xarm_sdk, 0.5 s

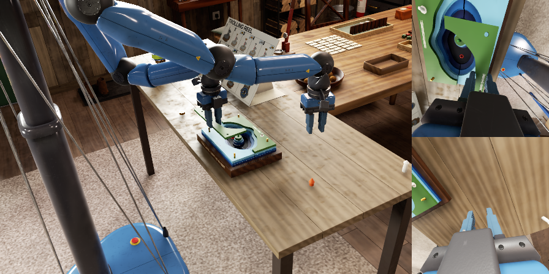R 678 -337 123, 0 0 -100, 95 -30 0, 29. L 424 -100 110, 0 1 -100, -100 -2 0, 24. Base. Camera -68 -1200 830, 32 78 -54, 90 -43 -8
right.set_servo_cartesian([678.1, -337.0, 122.9, -179.8, -0.1, 72.6])
right.set_gripper_position(265)
left.set_servo_cartesian([424.0, -99.9, 110.1, 179.8, 0.4, -89.1])
left.set_gripper_position(220)
base.move(0.0, 0.0, 0.0)

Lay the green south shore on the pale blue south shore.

right.set_servo_cartesian([678.1, -336.9, 123.0, -179.8, -0.2, 72.7])
left.set_servo_cartesian([412.4, -169.9, 101.9, 179.9, -0.1, -89.6])
left.set_gripper_position(0)
base.move(0.1, -0.1, 0.0)
